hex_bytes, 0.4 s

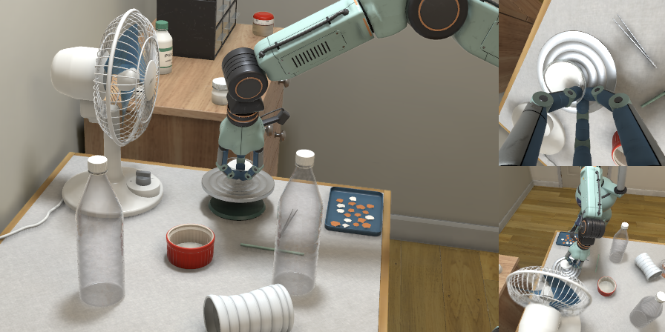R 20 757 1475, 1 94 33, -2 33 -94, 0, tips 0 -8 146, 5 5 146, -6 5 144. Camera 1596, 2 45 89, 100 -5 0

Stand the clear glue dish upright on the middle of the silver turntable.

8008448C9800800800E18800800800800800800800800800
